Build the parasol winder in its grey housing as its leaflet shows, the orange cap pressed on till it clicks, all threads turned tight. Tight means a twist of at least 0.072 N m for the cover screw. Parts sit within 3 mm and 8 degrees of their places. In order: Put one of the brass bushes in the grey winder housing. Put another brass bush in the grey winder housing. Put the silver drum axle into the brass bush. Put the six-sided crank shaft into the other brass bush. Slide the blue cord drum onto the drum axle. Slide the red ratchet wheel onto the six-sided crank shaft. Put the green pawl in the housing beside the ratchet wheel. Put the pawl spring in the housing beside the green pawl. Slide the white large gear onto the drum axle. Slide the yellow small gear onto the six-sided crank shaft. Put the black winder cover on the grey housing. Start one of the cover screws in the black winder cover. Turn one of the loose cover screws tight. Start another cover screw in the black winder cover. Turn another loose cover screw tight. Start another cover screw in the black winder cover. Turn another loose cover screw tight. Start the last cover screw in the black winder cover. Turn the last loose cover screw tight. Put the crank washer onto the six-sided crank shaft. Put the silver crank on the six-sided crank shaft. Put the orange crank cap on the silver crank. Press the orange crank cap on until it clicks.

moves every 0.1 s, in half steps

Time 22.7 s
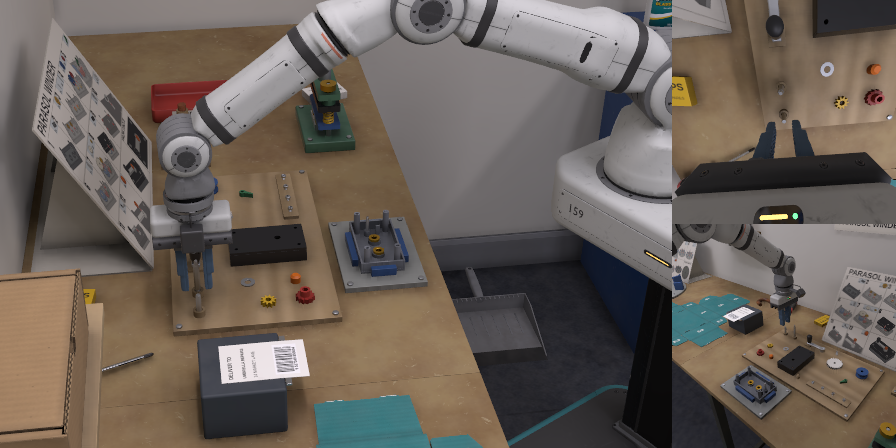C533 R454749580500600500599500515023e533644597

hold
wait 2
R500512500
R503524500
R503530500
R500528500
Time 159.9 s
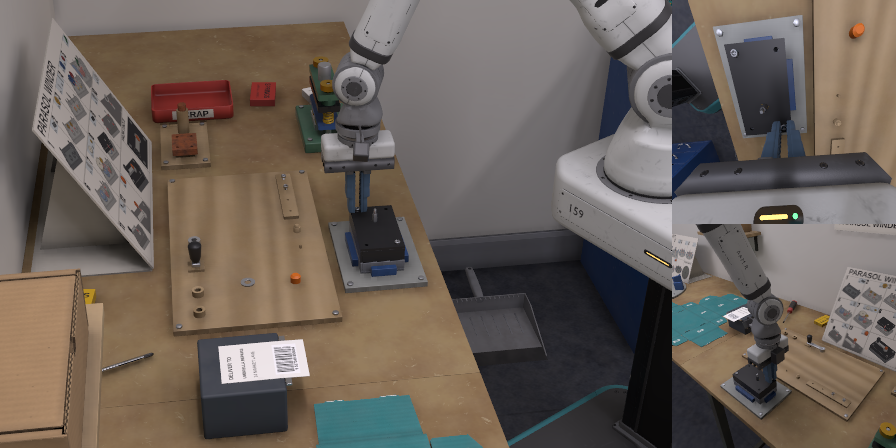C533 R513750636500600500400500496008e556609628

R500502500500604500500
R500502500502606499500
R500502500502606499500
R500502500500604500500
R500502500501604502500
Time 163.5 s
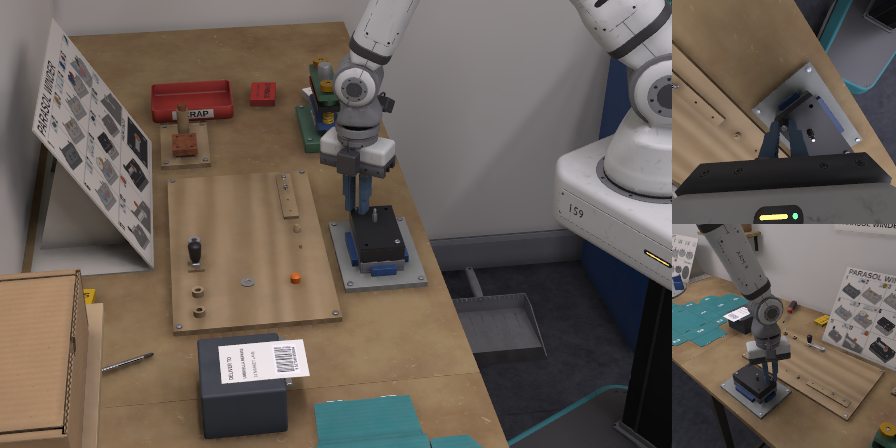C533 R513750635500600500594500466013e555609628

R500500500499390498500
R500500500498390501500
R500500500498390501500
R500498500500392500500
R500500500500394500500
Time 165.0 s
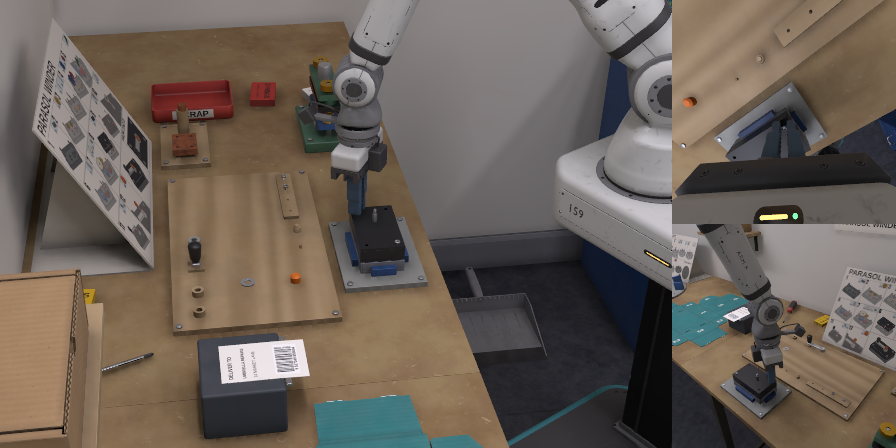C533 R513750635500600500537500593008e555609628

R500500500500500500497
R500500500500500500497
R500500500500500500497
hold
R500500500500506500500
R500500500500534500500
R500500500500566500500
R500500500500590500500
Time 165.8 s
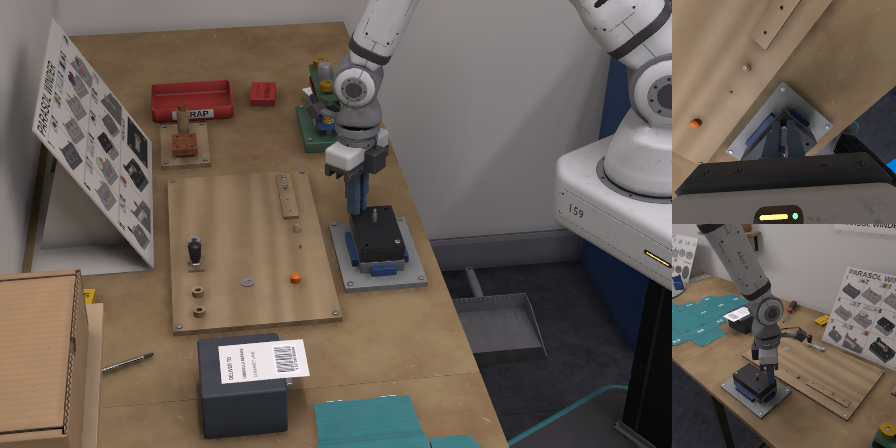C533 R513750635500600500566500575008e555609628

R500500500500604500500
R500500500502610499500
R500500500502610499500
R500500500500610500500
R500500500500610500500
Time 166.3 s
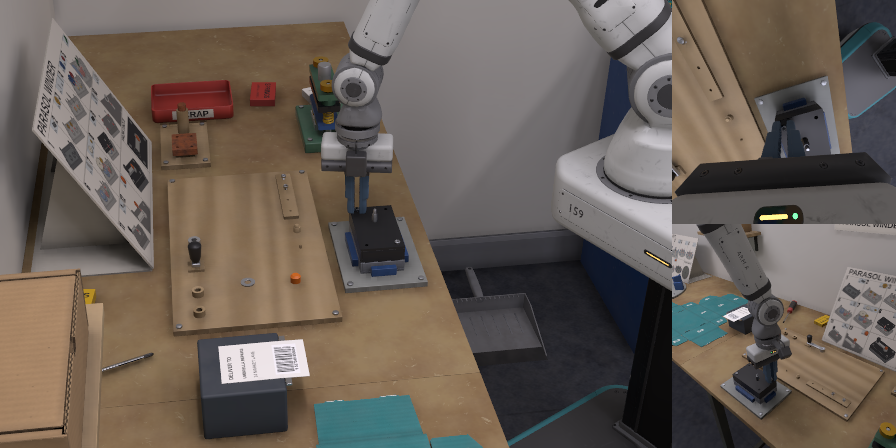C533 R513750636500600500599500484008e555609628

R500500500502610499500
R500500500502610499500
R500500500501610502500
R498500501501610502500
R498500501500610500500
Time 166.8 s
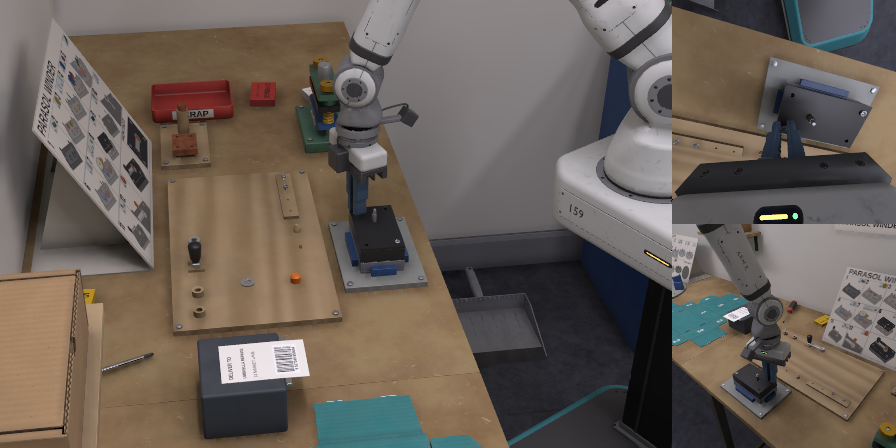C533 R513750636500600500537500407008e555609628

R500500500500610500500
R500500500502610499500
R498500501502610499500
R498500501500610500500
R498500501501610502500
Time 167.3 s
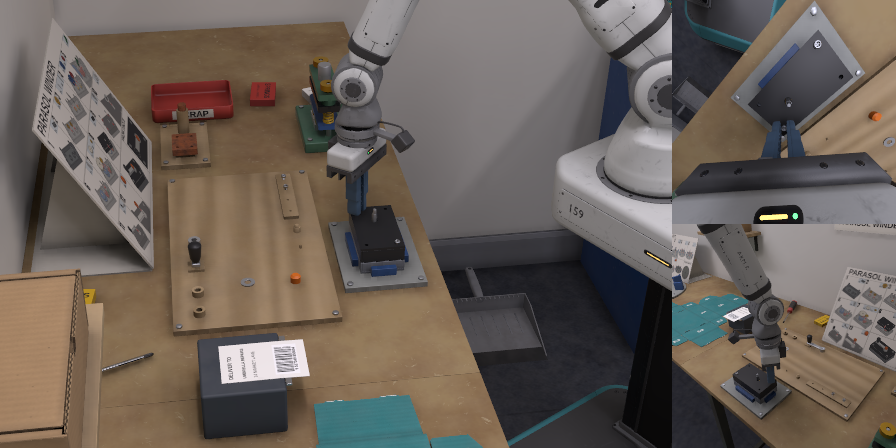C533 R513750635500600500440500420008e555610628

R498500501501610502500
R498500501501610502500
R500500503500610500500
R500500503502610499500
R500500503502610499500
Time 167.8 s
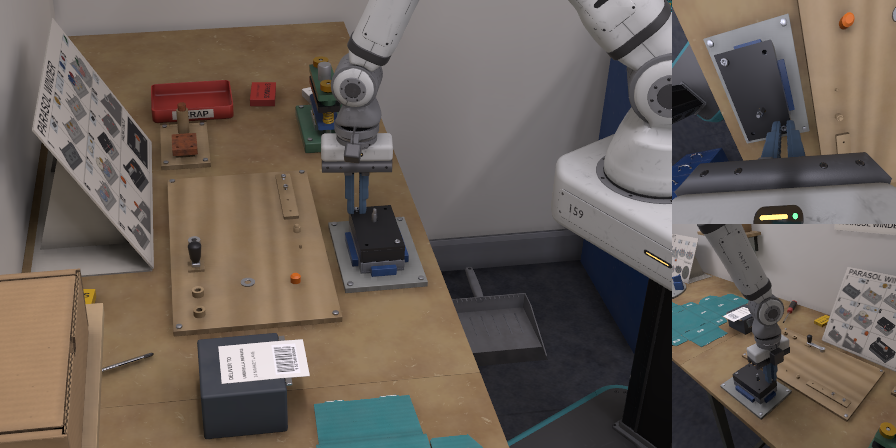C533 R513750635500600500400500510008e555610628

R501500502501610502500
R501500502501610502500
R501500502502610499500
R501500502502610499500
R501500502502606499500
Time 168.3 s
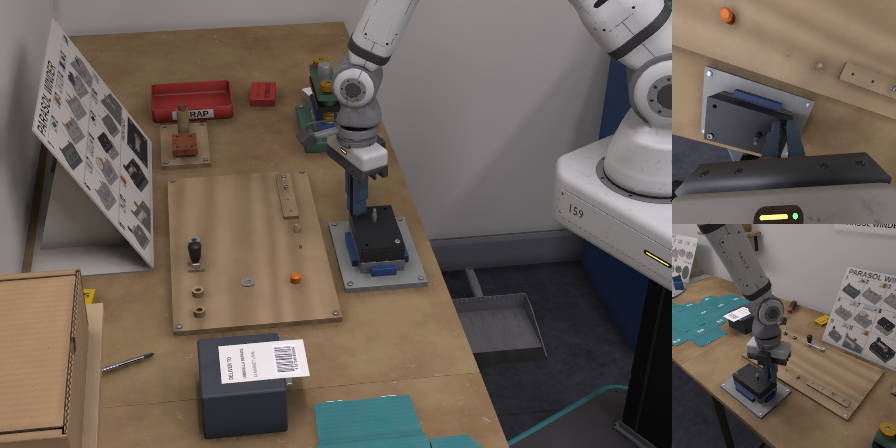C533 R513750635500600500456500590008e555610628

R501500502501588502500
R501500502501566502506
R500500500502538499500
hold
hold
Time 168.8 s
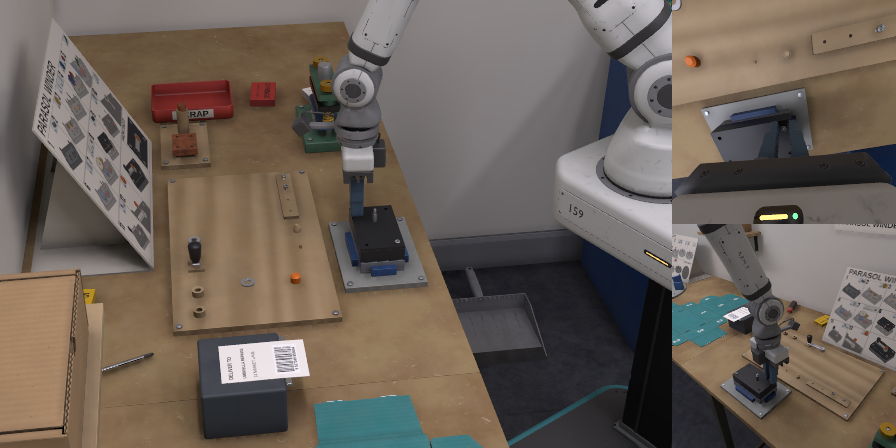C533 R513750635500600500496500600014e555610628

hold
hold
R500498500498466501500
R500498500498430501500
R501498502500408500500
R500500500500396500500
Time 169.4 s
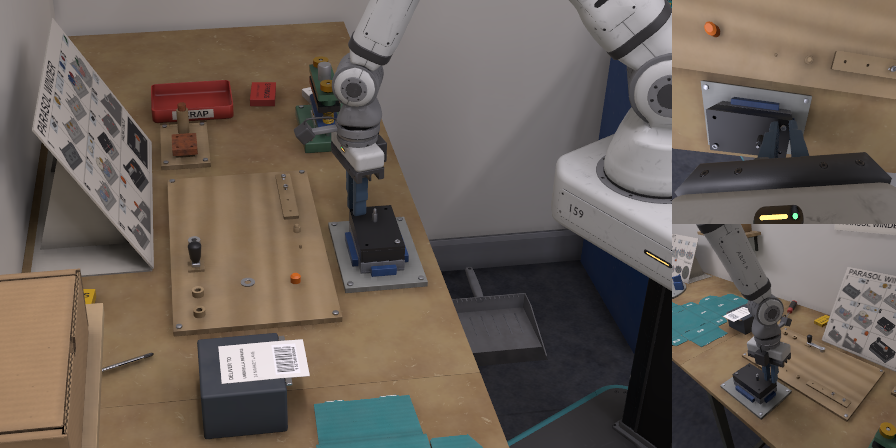C533 R513750636500600500454500589014e555609628

R500500500500390500500
R500500500499390498500
R500498500499390498500
R500500500498390501500
R500500500498390501500
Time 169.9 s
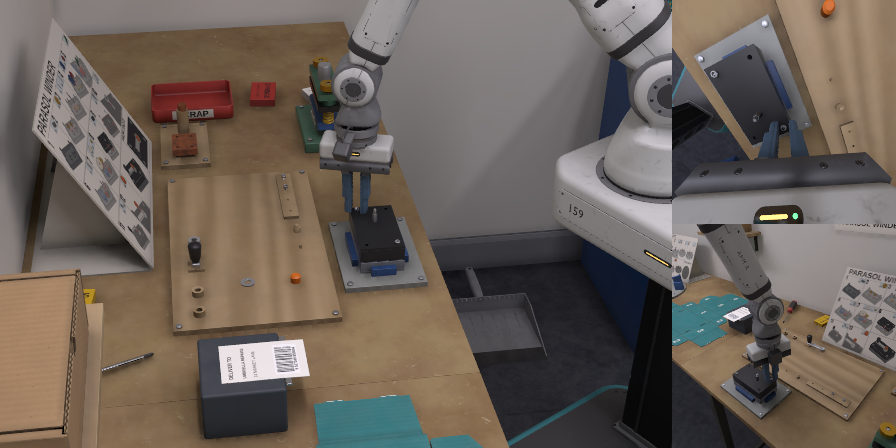C533 R513750635500600500400500507014e555609628

R500500500500390500500
R500500500500390500500
R500500500499390498500
R501498502499390498500
R500498500500390500500
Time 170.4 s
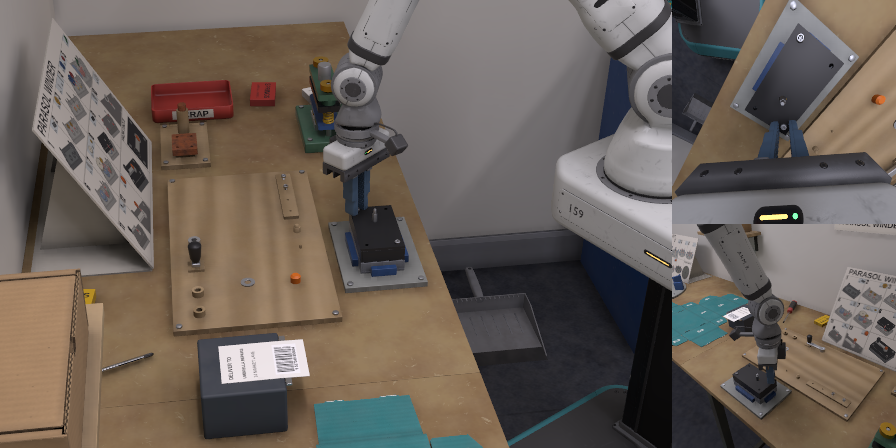C533 R513750636500600500442500419014e555609628

R502500499500390500500
R500500500500390500500
R500500500497390500500
R500498500497390500500
R500500500500392500500
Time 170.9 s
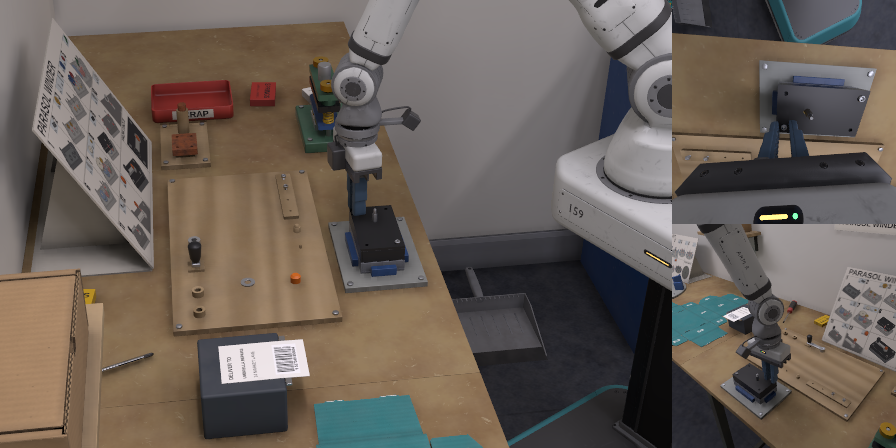C533 R513750635500600499539499408014e555609628

R500500500500390500500
R500500500500390500500
R500500500498390501500
R500500500498390501500
R500498500500390500500
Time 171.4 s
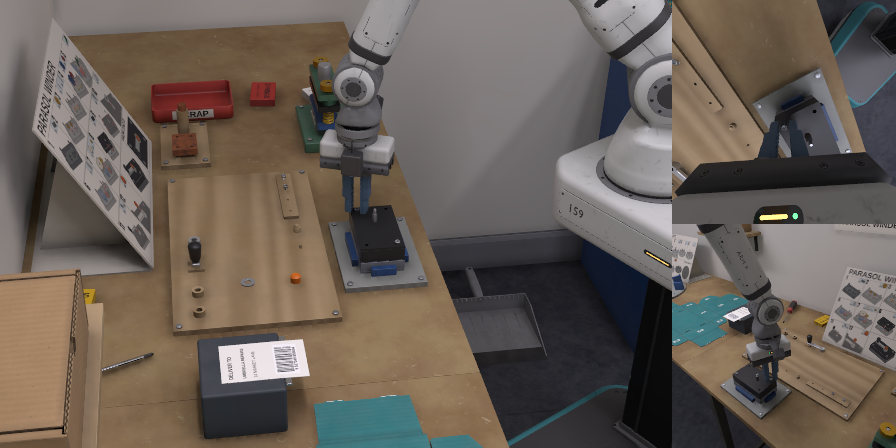C533 R513750635500600500599500486014e555609628

R500498500500390500500
R500500500500390500500
R501500502500390500500
R500500500500394500500
R500500500498412501500
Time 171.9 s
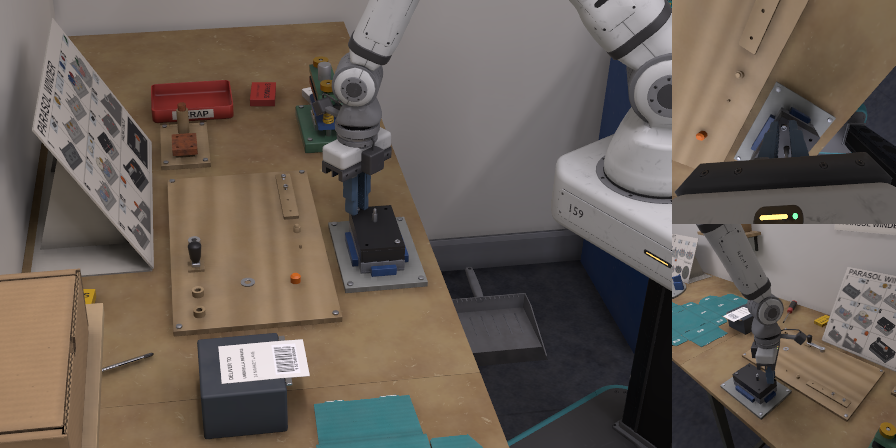C533 R513750636500600500564500577014e555609628

R500502500497434500492
R500500500500462500500
R500500500
hold
hold
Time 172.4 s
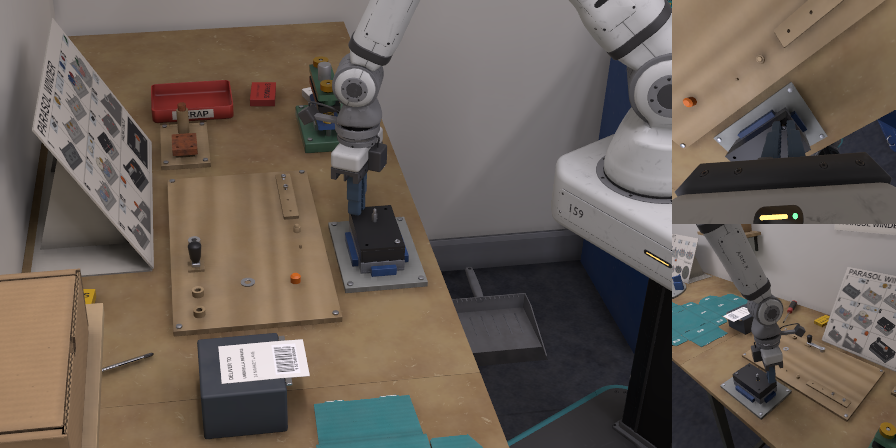C533 R513750635500600500537500593008e555609628

R500500500499500498497
R500500500500500500497
R500500500500500500497
R500500500500500500497
R500500500500506500497
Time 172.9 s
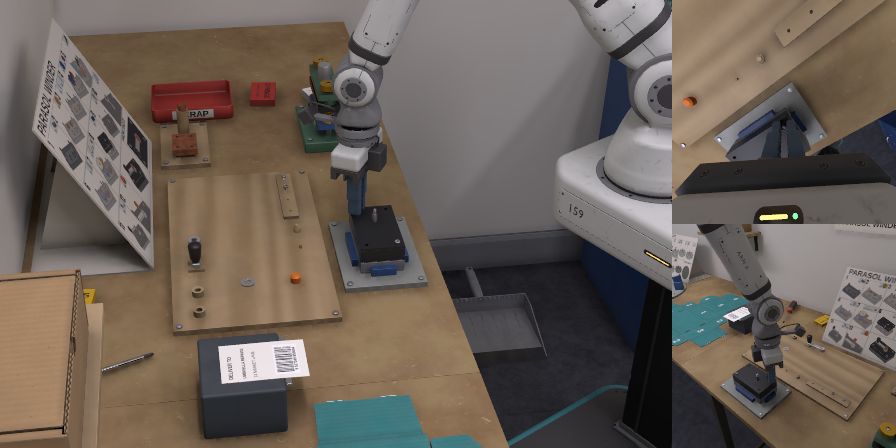C533 R513750635500600500537500593008e555609628

R500500500500534500497
R500500500500568500500
R500500500500592500500
R500500500502604499500
R500500500502608499500
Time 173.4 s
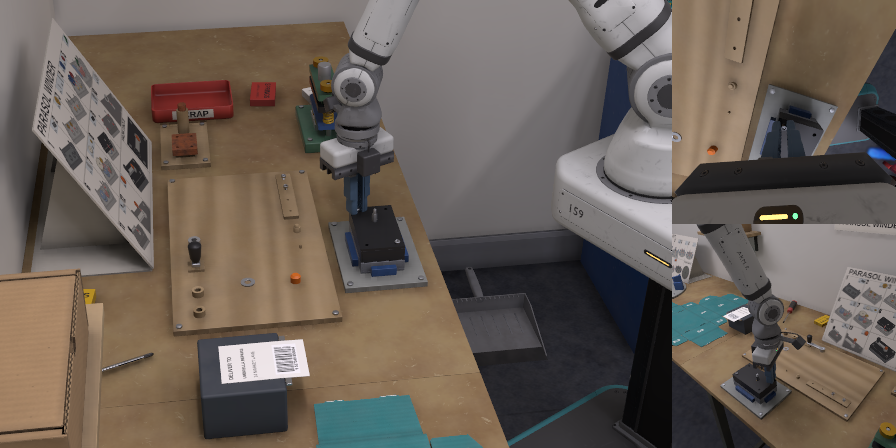C533 R513750636500600500590500544008e555609628

R500500500501610502500
R500500500501610502500
R500500500500610500500
R500500500500610500500
R500500500502610499500
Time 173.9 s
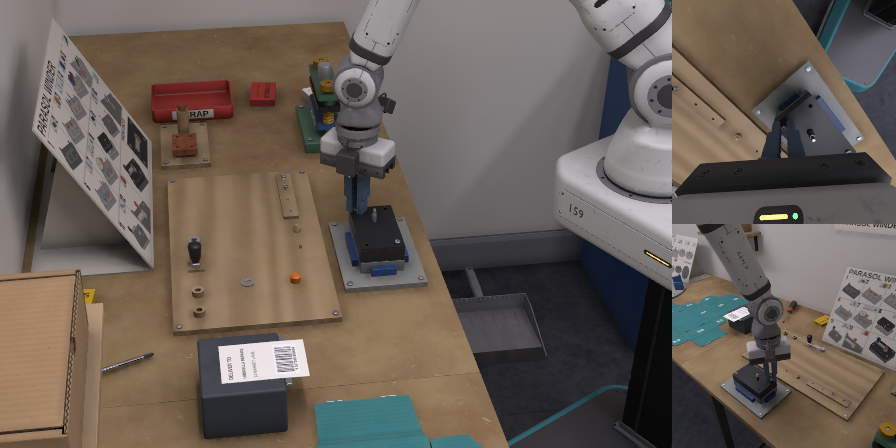C533 R513750636500600500584500446008e555609628

R500500500502610499500
R500500500500610500500
R500500500500610500500
R500500500500610500500
R500500500500610500500
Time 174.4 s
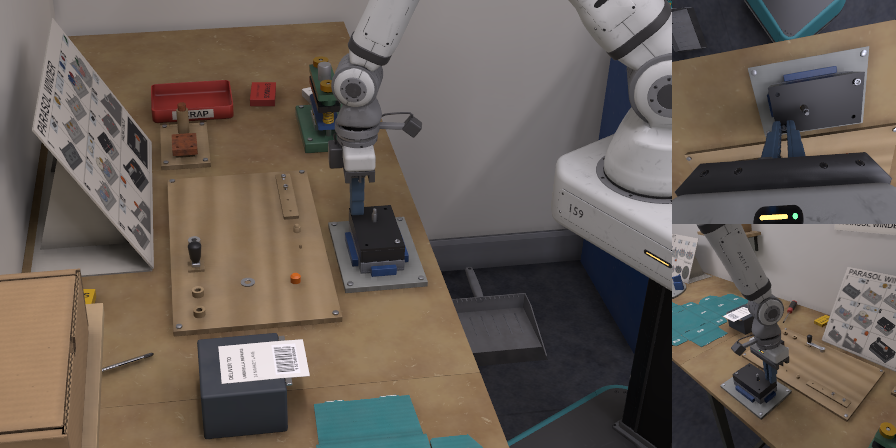C533 R513750635500600500497500400008e555609628

R500500500501610502500
R500500500503610500500
R500500500502610499500
R500500500500610500500
R500500500500610500500
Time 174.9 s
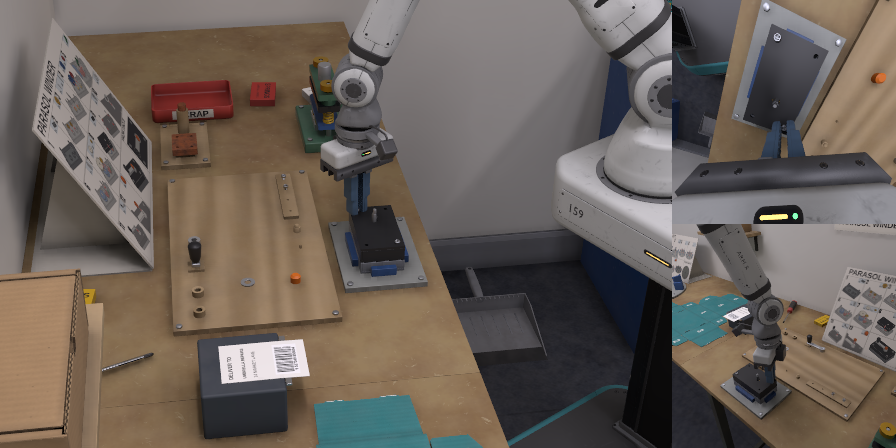C533 R513750635500600500413500451008e555609628

R500500500500610500500
R500500500500610500500
R501500502501610502500
R501500502503608500500
R501500502502608499500
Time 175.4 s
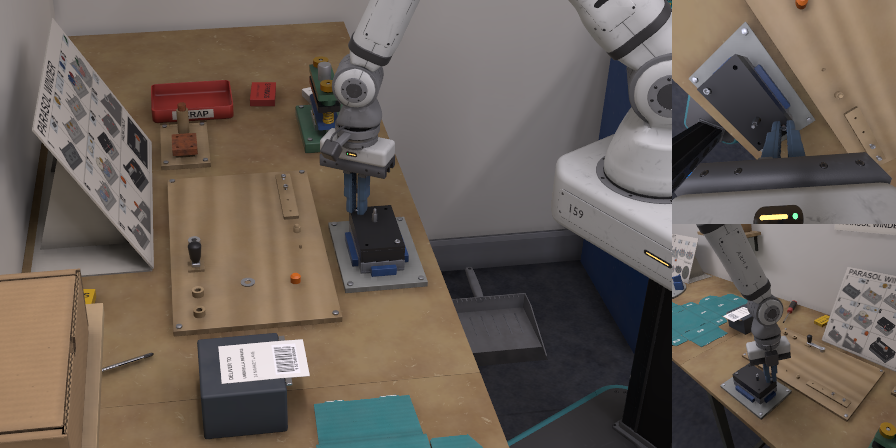C533 R513750635500600500412500548008e555609628

R500500500500610500500
R500500500500610500500
R500500500500606500500
R500500500502590499500
R500500500502568499506
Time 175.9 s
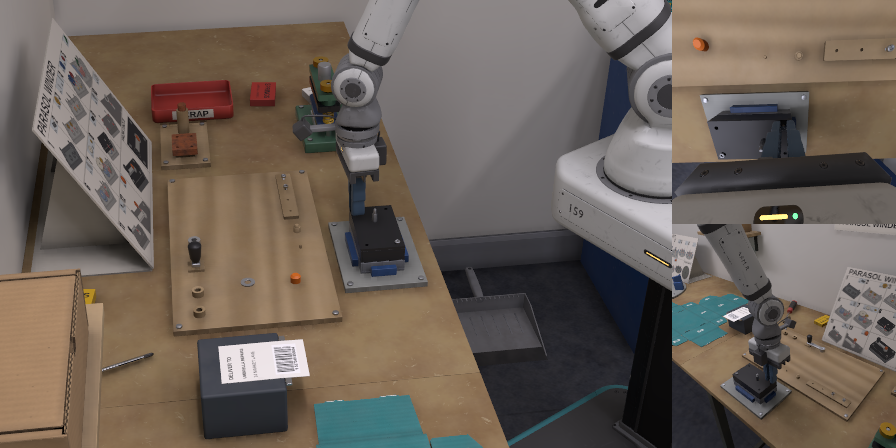C533 R513750635500600500485500599008e555610628

R500500500501538502500
hold
hold
hold
hold
R500498500500466500500
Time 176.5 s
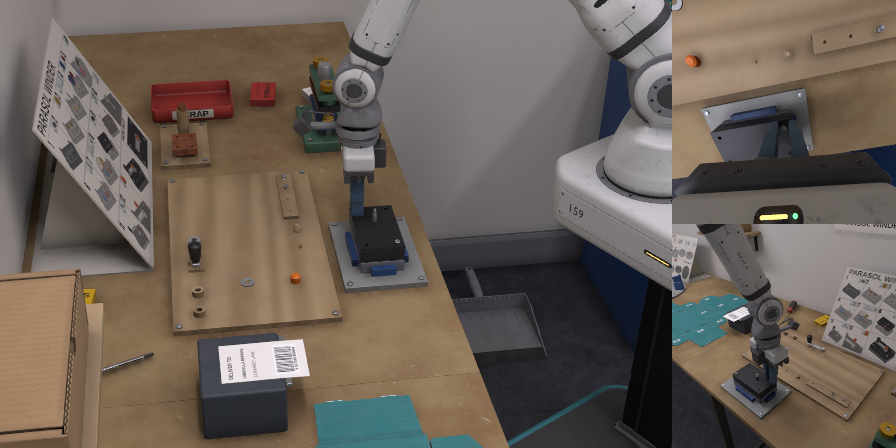C533 R513750635500600500493500600014e555609628

R500498500499430498500
R500498500499406498500
R500500500500396500500
R500500500498392501500
R500500500498390501500
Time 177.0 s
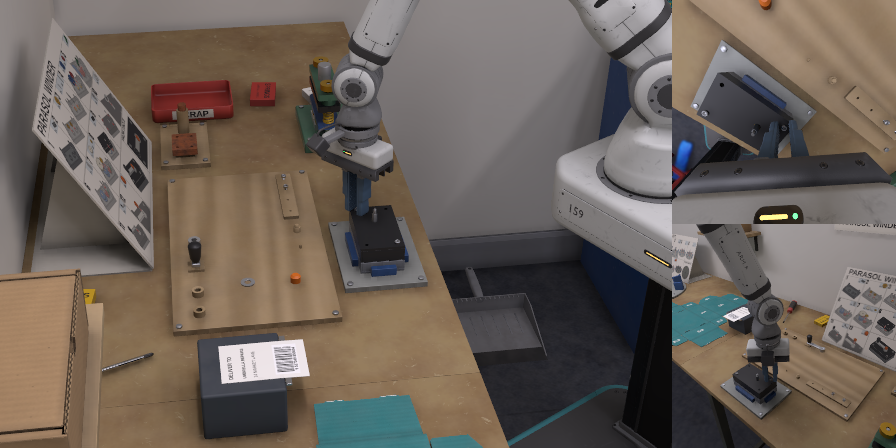C533 R513750635500600500417500556014e555609628

R501498502500390500500
R501498502500390500500
R500500500499390498500
R500500500499390498500
R500500500500390500500
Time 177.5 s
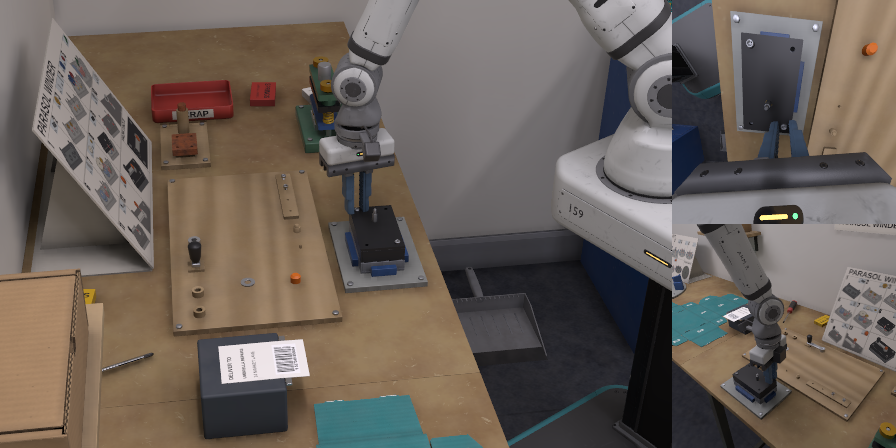C533 R513750636500600500409500458014e555609628

R502500499498390501500
R500500500498390501500
R500500500500390500500
R500498500500390500500
R500498500499390498500
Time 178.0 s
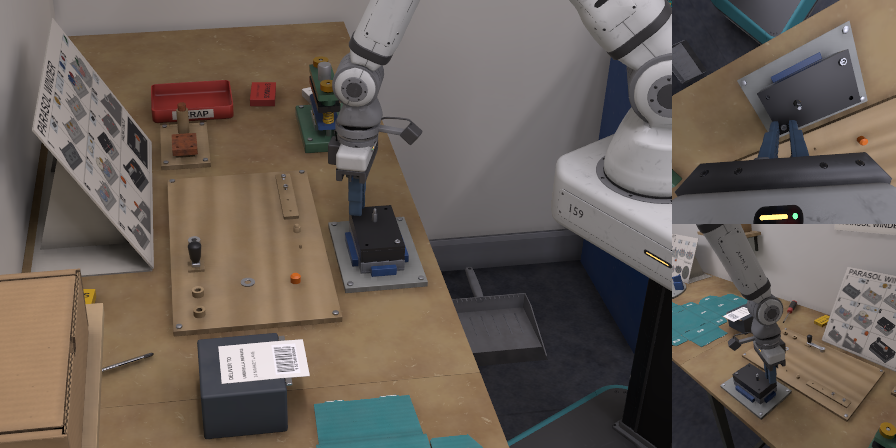C533 R513750635500600500489500401014e555609628

R500500500500390500500
R500500500500390500500
R500500500500390500500
R500500500500390500500
R500500500500390500500
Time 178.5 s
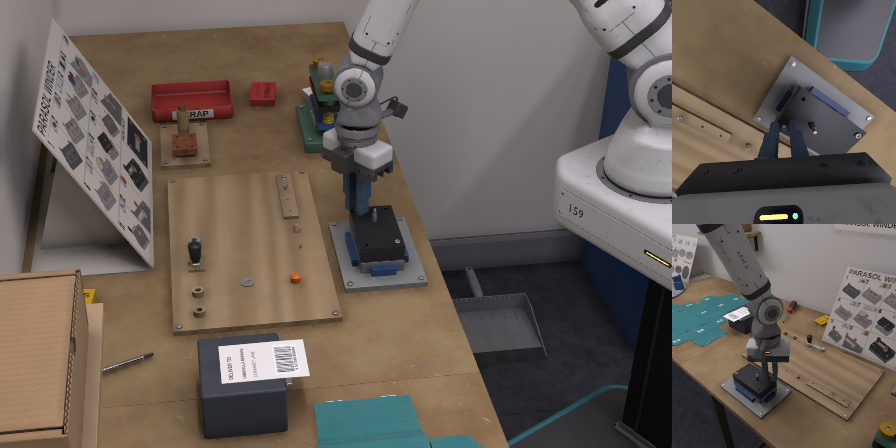C533 R513750635500600500579500439014e555609628

R500498500499390498500
R500498500499392498500
R500500500498392501500
R500500500498390501500
R501500502500390500500
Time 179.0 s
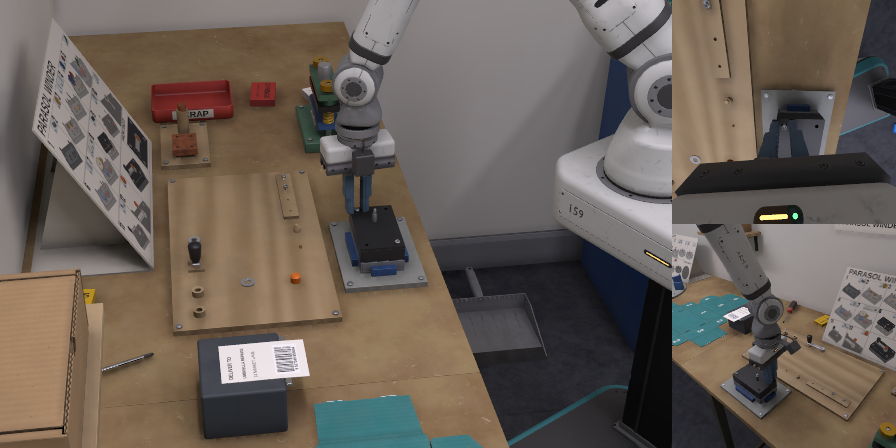C533 R513750636500600500593500536014e555609628

R500500500500390500500
R502500499500392500500
R500500500500410500500
R500500500500434500492
R500500500497464500500
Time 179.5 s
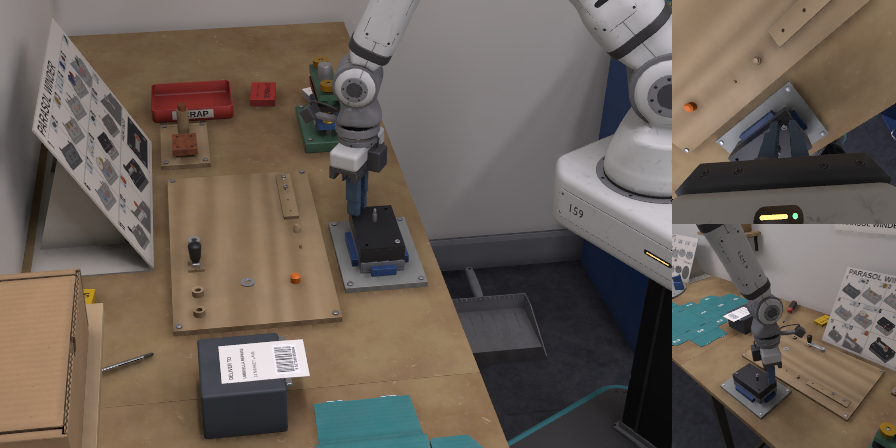C533 R513750635500600500539500592011e555609628

hold
R500500500500498500500
hold
R500500500500500500497
hold
hold
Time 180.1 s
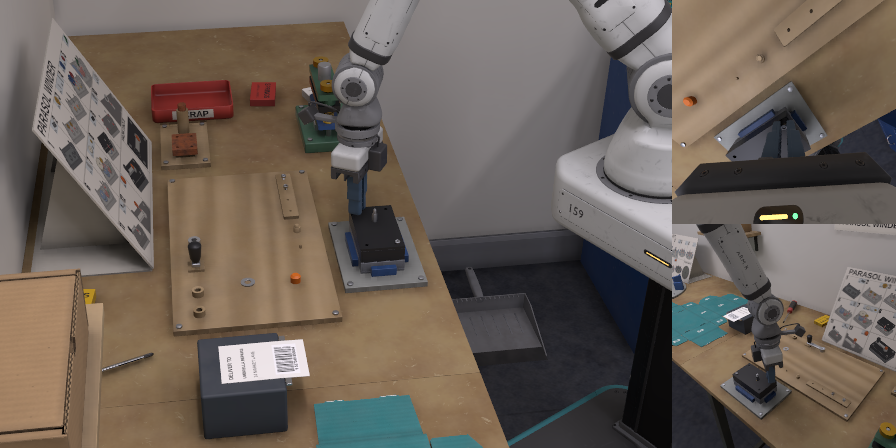C533 R513750635500600500537500593007e555609628

R500500500500534500500
R500500500500570500500
R500500500502594499500
R500500500502604499500
R500500500501608502500
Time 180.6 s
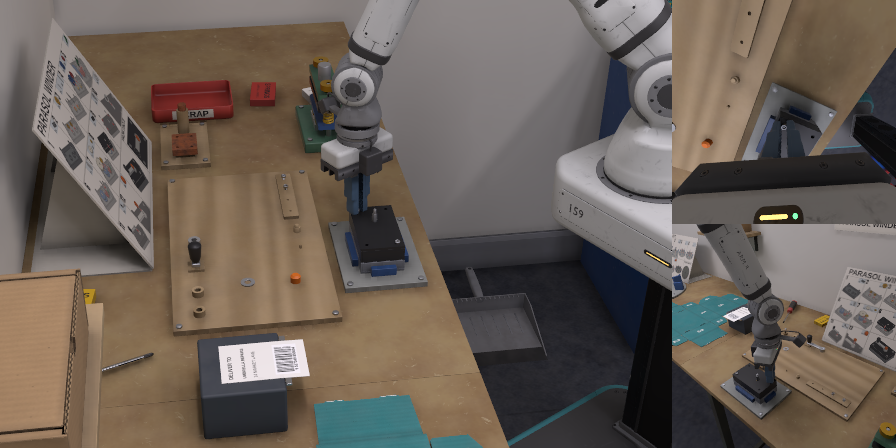C533 R513750635500600500585500553007e555609628

R500500500501610502500
R501500502502610499500
R501500502502610499500
R500500500500610500500
R500500500500610500500
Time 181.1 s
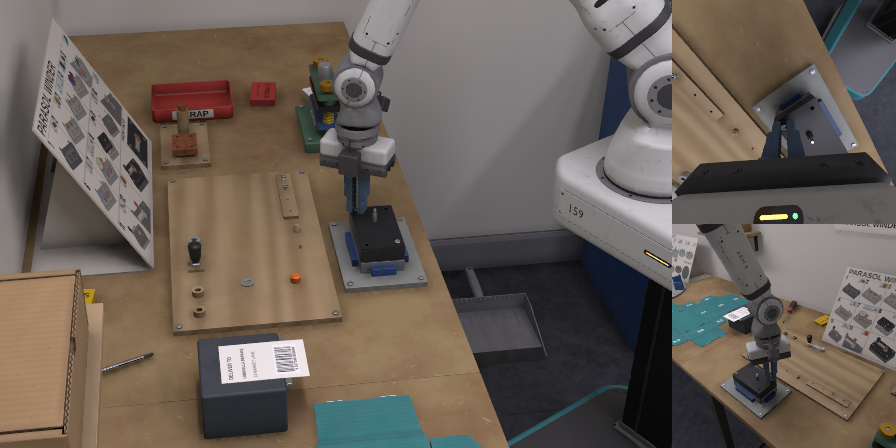C533 R513750635500600500589500455007e555609628

R501500502502610499500
R500500500502610499500
R500500500500610500500
R500500500500610500500
R500500500500610500500
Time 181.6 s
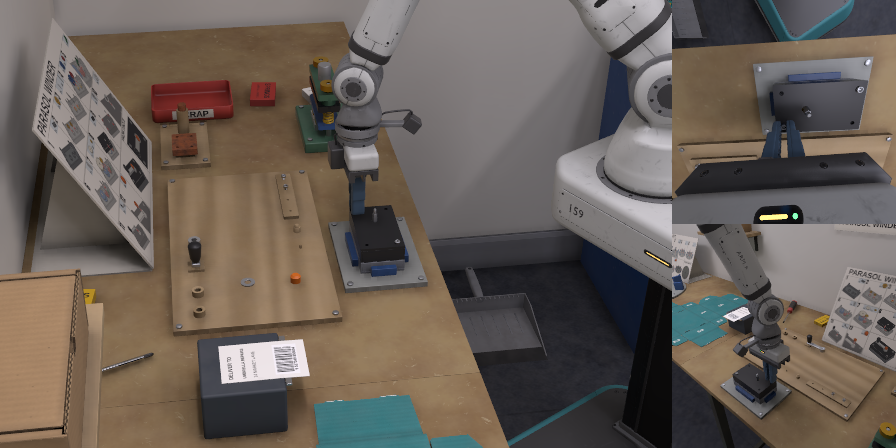C533 R513750635500600500508500400007e555609628

R500500500502610499500
R500500500502610499500
R500502500501610502500
R500502500501610502500
R500500500500610500500
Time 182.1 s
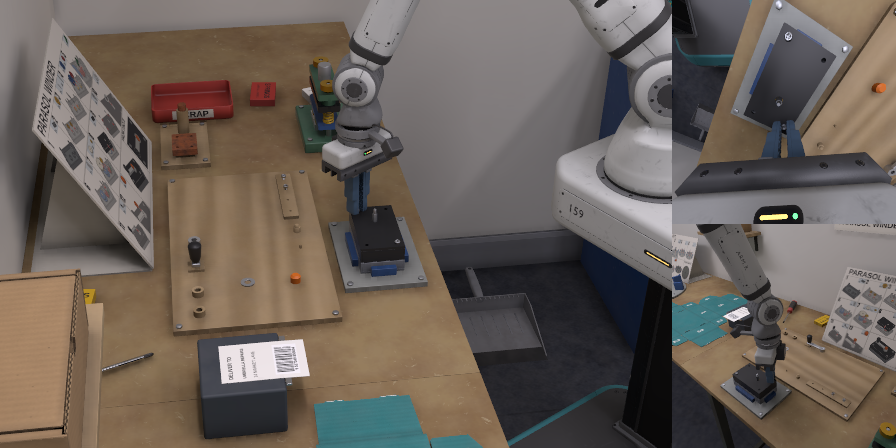C533 R513750636500600500419500442007e555609628

R500500500500610500500
R500500500500610500500
R500500500502610499500
R500500500502610499500
R500500500500610500500
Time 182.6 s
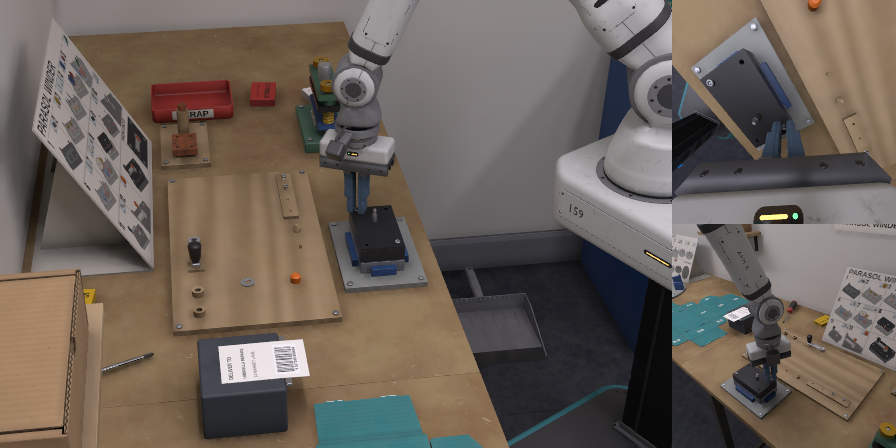C533 R513750636500600500408500539007e555609628

R500502500501610502500
R500500500501610502500
R500500500500606500500
R500500500500590500500
R500500500502566499506
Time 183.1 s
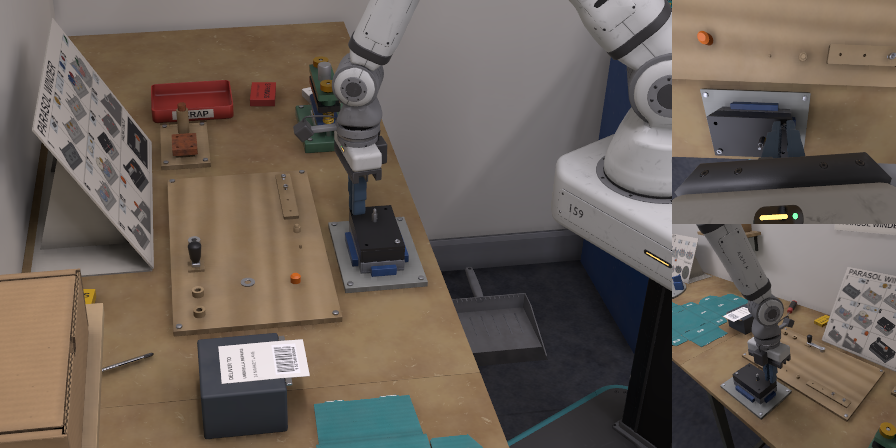C533 R513750635500600500480500598007e555609628

R500500500502536499500
R500500500500512500500
hold
hold
R500500500
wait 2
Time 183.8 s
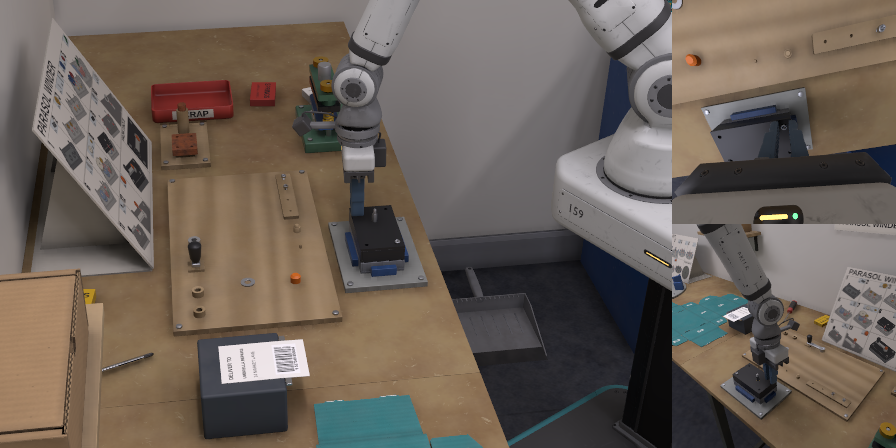C533 R513750635500600500496500600013e555609628

R500500500500466500500
R500500500500430500500
R500498500500406500500
R500498500498396501500
R500500500498390501500
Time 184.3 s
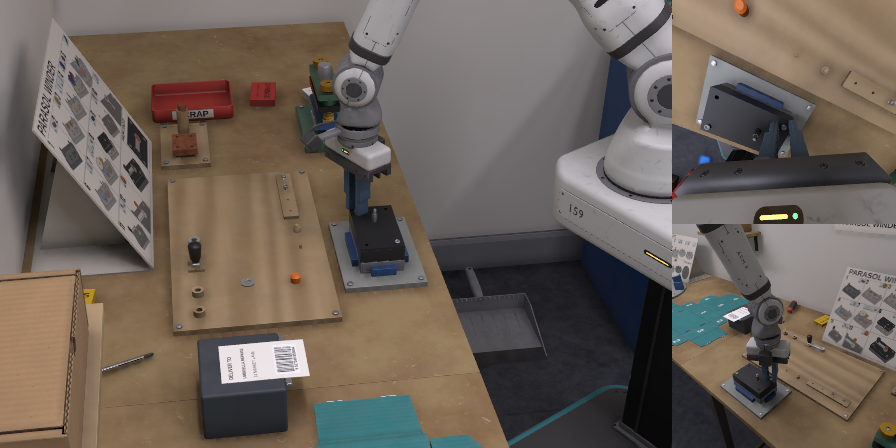C533 R513750635500600500429500571013e555609628

R500500500500388500500
R500500500500388500500
R500500500499390498500
R501500502499390498500
R500500500500390500500
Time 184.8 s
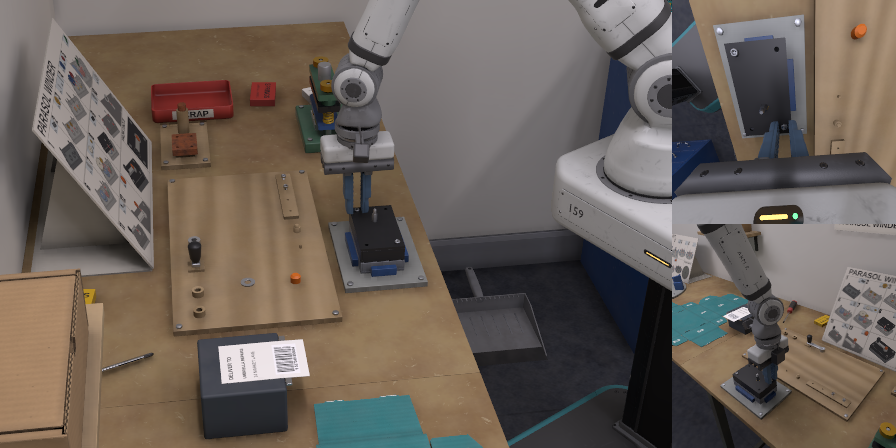C533 R513750636500600500403500475013e555609628

R500500500498388501500
R500500500500388500500
R500500500500390500500
R502500499499390498500
R500500500499388498500
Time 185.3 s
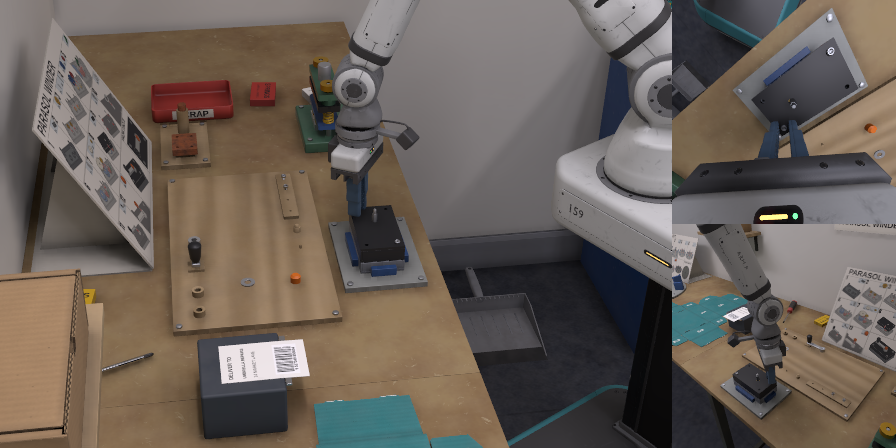C533 R513750635500600500472500404013e555609628

R498500501500388500500
R500500500498390501500
R502498499500390500500
R501500502500388500500
R500500500500388500500
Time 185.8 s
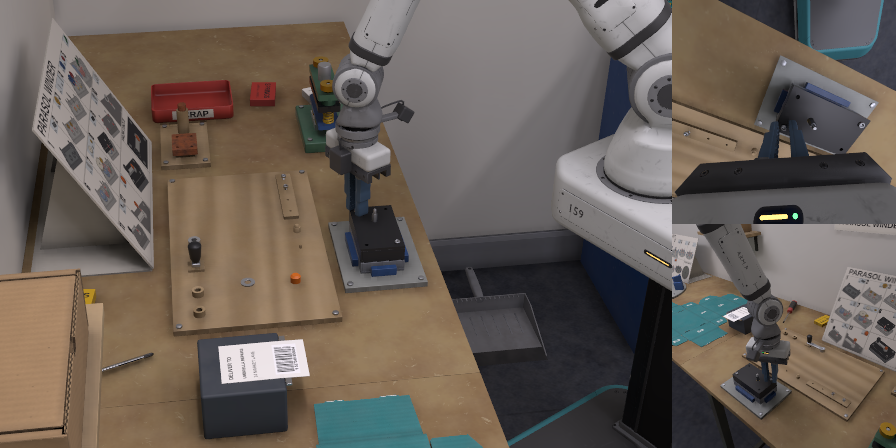C533 R513750636500600500568500427013e555609628

R500500500499390498500
R500500500499392498500
R500502500498410501500
R500500500498432501486
R500500500500462500500
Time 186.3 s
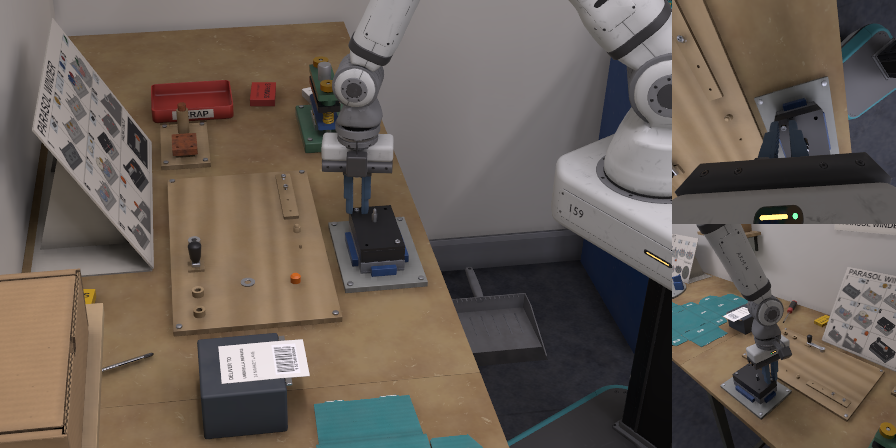C533 R513750636500600500600500499013e555610628

hold
hold
hold
hold
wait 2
R500500500500534500500
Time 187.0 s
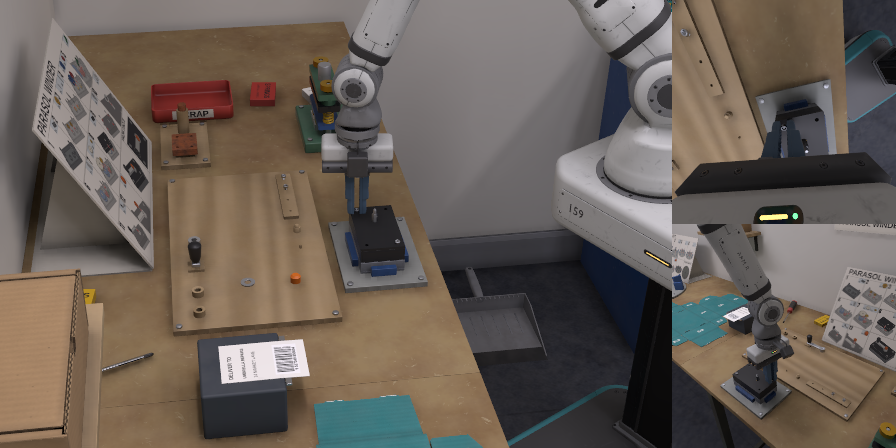C533 R513750636500600500600500498008e555610628

R500500500500570500500
R500500500500594500500
R500500500500606500500
R500500500502610499500
R500500500502610499500
